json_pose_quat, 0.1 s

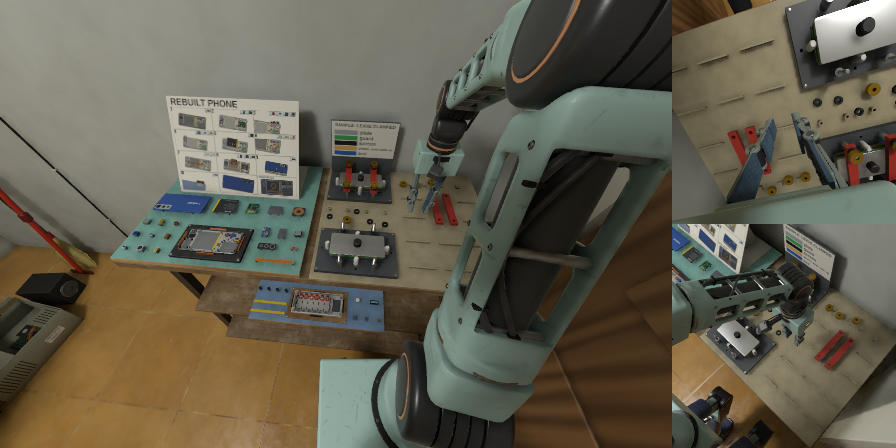R 478 -100 91, -1 1 -100, 10 99 1, 30. Base. Head 0 49. Camera -2 135 559, 66 0 -75, 0 -100 0
{"arm": {"position": [0.478, -0.100, 0.091], "rotation": [0.003, -0.052, -0.999, -0.004], "gripper": 0.030}, "base": [0.000, 0.000, 0.000], "head": [0.000, 0.854]}

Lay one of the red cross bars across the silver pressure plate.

{"arm": {"position": [0.504, -0.150, 0.090], "rotation": [0.001, -0.052, -0.999, 0.000]}}
